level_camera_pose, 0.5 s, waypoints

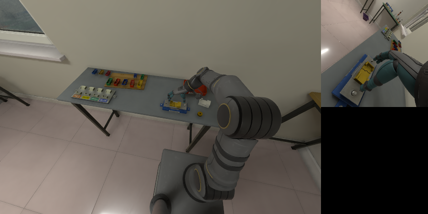R 100 504 417, 1 100 -1, -98 1 20, 77, tips 13 -6 104, 20 84 105, 5 85 105. Base. Camera 576, 0 81 59, 100 0 0
R525626354501600499402501520077t500500500i500500500m500500500 B500500500

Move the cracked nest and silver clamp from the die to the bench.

R524633354500600500402500519078
